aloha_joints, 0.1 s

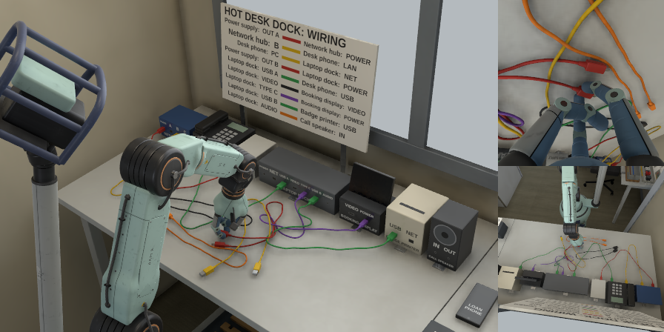R joints -9 5 109 13 55 -106, 417 113 16, -6 21 -98, -27 94 22, 19, tips 0 29 102, 12 3 148, -11 3 148. Torso joints 41. Base. Camera -497 -860 1179, 59 56 -58, 65 -76 -7
[-0.149, 0.092, 1.897, 0.228, 0.956, -1.844, 0.13, 0.000, 0.029, 0.102, 0.012, 0.003, 0.148, -0.011, 0.003, 0.148, 0.041, 0.000, 0.000, 0.000]

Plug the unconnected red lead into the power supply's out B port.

[-0.170, 0.083, 1.887, 0.221, 0.968, -1.808, 0.11, 0.000, 0.029, 0.103, -0.009, 0.000, 0.137, 0.010, 0.000, 0.136, 0.041, 0.000, 0.000, 0.000]
